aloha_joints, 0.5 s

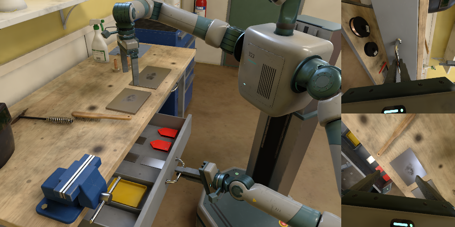R joints 112 55 -96 109 -74 97 -126, 548 -323 322, 0 0 -100, 0 -100 0, 128. L joints 27 51 -67 124 24 -15 115, 494 38 49, 46 -84 -30, 22 -23 95, 11. Torso joints 663. Camera 835 642 805, -37 -74 -57, -90 45 0
[0.474, 0.882, -1.166, 2.156, 0.422, -0.257, 2.005, 0.09, 1.954, 0.965, -1.671, 1.901, -1.295, 1.702, -2.199, 1.00, 0.663]

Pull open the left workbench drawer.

[0.162, 1.143, -1.009, 2.290, 0.358, -0.065, 1.989, 0.00, 1.953, 0.965, -1.671, 1.901, -1.296, 1.701, -2.198, 1.00, 0.664]
